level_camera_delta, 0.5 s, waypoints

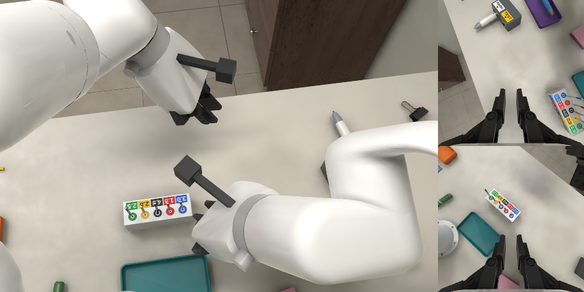R -7 604 166, -39 86 32, 64 1 77, 18. L -20 617 356, 51 85 -14, -26 0 -96, 18. Camera 768, 0 91 42, 100 0 0

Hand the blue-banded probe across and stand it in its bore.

R507487494500500499500 L500500500
